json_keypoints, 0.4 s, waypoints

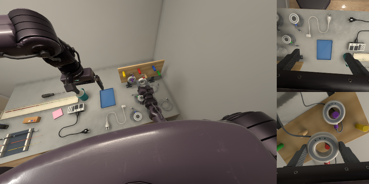R 542 -135 1034, 99 4 -16, 2 91 41, 74. L 408 176 1243, 0 0 -100, 0 100 0, 110. Camera 120 -13 1639, 49 -10 -87, -21 -98 0
{"right": {"points": [423.6, -140.1, 1052.9, 540.8, -177.8, 1015.0, 543.2, -92.0, 1053.6]}, "left": {"points": [408.1, 176.1, 1363.2, 407.9, 241.0, 1243.1, 407.9, 111.0, 1243.2]}}

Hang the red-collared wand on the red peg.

{"right": {"points": [444.8, -128.9, 1050.2, 564.6, -160.3, 1021.2, 563.6, -84.0, 1056.9]}, "left": {"points": [408.6, 176.3, 1362.9, 408.2, 241.1, 1242.8, 408.5, 111.1, 1243.0]}}
